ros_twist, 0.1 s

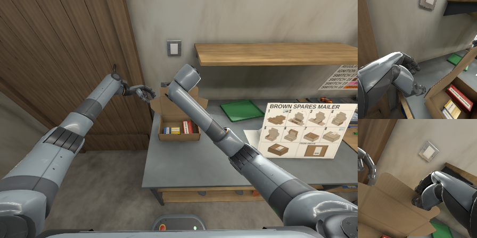R 688 -16 1076, 35 1 -94, 94 1 35, 4, tips 17 35 123, 24 57 124, 6 55 124, -13 40 67. L 733 167 976, -20 -72 -67, -96 27 0, 46, tips 17 -15 124, 26 -78 124, 6 -78 125, -13 -40 66. Base. Head -1 47. Camera 131 -1 1426, 69 -1 -73, -1 -100 0

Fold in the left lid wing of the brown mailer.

right_twist: {linear: {x: 0.000, y: 0.000, z: 0.000}, angular: {x: 0.00, y: 0.00, z: 0.00}}
right_gripper: {position: 0.000}
right_thumb: {thumb_x: 0.000, thumb_y: 0.019, thumb_z: 0.001}
right_index: {index_x: -0.001, index_y: -0.012, index_z: 0.000}
right_middle: {middle_x: 0.000, middle_y: 0.000, middle_z: 0.000}
right_ring: {ring_x: 0.000, ring_y: 0.000, ring_z: 0.000}
left_twist: {linear: {x: 0.000, y: 0.000, z: 0.000}, angular: {x: 0.00, y: 0.00, z: 0.00}}
left_gripper: {position: 0.046}
left_thumb: {thumb_x: 0.000, thumb_y: 0.000, thumb_z: 0.000}
left_index: {index_x: 0.000, index_y: 0.000, index_z: 0.000}
left_middle: {middle_x: 0.000, middle_y: 0.000, middle_z: 0.000}
left_ring: {ring_x: 0.000, ring_y: 0.000, ring_z: 0.000}
cmd_vel: {linear: {x: 0.000, y: 0.000}, angular: {z: 0.00}}
head: {pan: 0.00, tilt: 0.00}
